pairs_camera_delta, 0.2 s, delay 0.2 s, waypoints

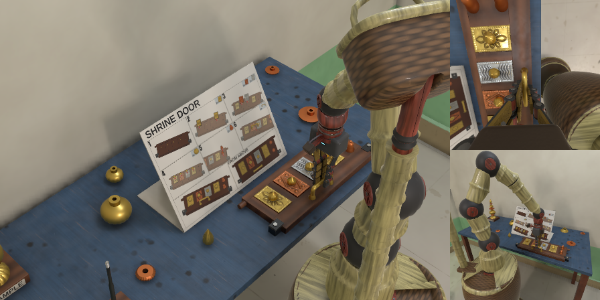R 269 79 1894, -1 73 68, 72 47 -51, 11. Base. Camera 1422, 1 -73 -69

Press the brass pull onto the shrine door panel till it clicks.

position x=+0 y=+9 z=+5 rotation rx=+0.2 ry=-0.1 rz=+0.1 grip=-11 | base forward=+0 left=+0 turn_left=+0.0
